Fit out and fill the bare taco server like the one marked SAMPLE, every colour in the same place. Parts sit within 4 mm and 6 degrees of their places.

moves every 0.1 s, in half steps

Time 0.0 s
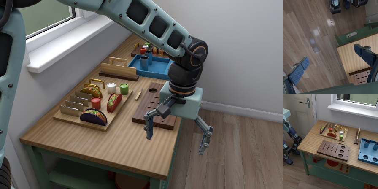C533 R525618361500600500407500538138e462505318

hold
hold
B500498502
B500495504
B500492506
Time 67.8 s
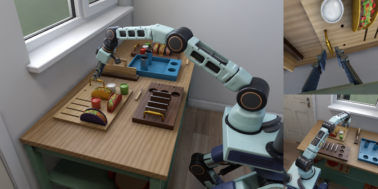C533 R439656529459590513469499405031e541582474

R500536500
R502526501
R500516500
R500506500
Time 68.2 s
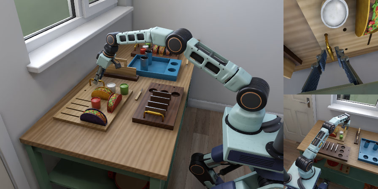C533 R439661529459590513469499405031e541583474

hold
R500500500
R500500500500498500469
hold
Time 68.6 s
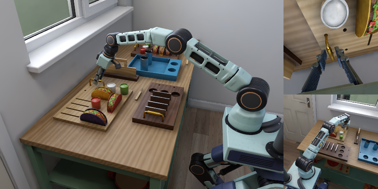C533 R439662529459590513470499405030e541583474

R500500500500500500500
R500500500
hold
hold
R500498500
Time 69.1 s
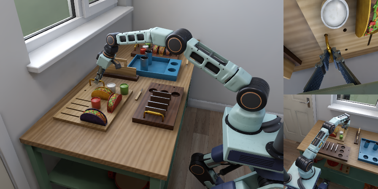C533 R439662529459590513470499405013e541583474

R500490500
R502476501
R504452500
R513436500
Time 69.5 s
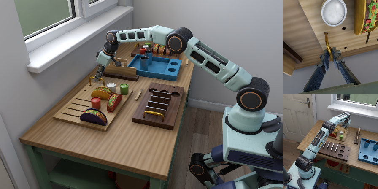C533 R439657529459590513470499405013e542581474

R541434499
R572446502
R590460501
R598474498
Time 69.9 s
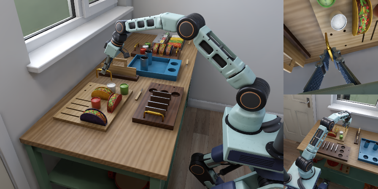C533 R453645530458590513470500405013e552564471

R602484500
R604490501499498497500
R605494499
R606494500
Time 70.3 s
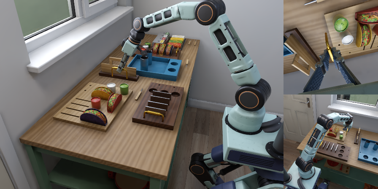C533 R475643530458590513470500405013e568550468

R604494501
R602498500
R602498500498498499500
R602498500
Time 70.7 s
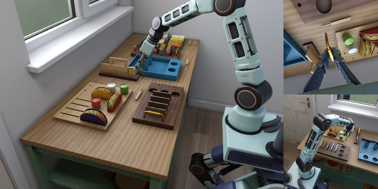C533 R498642530458590513471500404013e583541464

R604500501
R605502499
R602506500
R604512501
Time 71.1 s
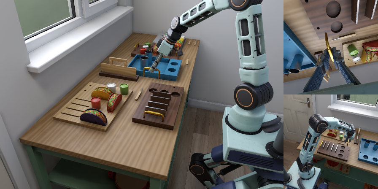C533 R521642530458590512471500404013e594536459

R599522501
R588532501
R564540500
R543546500
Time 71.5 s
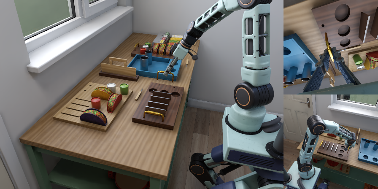C533 R539649531458590512471500404013e600534458

R521538500
R507524499
hold
R500502500500498500500
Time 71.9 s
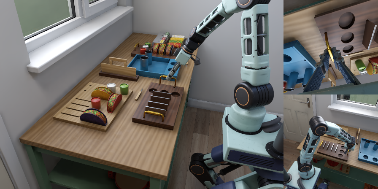C533 R542655530459590512471500404013e600535461

hold
R500500500500500500500
hold
R499500502
R496502503
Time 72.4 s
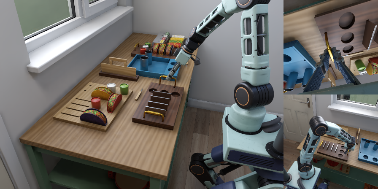C533 R542655531459590512472500404013e600535461

R496506503
R499508502
R500510500
R501510498
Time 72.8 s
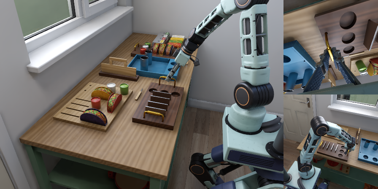C533 R541657531459590512472500404013e600536463

R501510498
R500510500
R500512500
R500512500
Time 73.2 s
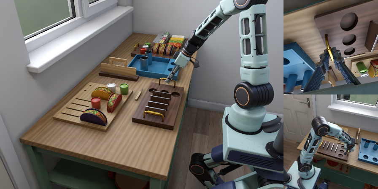C533 R542659531459590512471500404013e599537464

R500508500
R500504500500500500512
R500502500
hold
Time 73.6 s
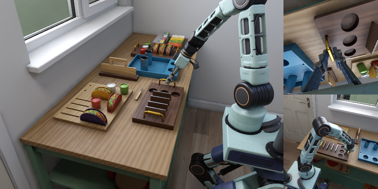C533 R541661531459590512472500404024e599537465

hold
hold
hold
hold
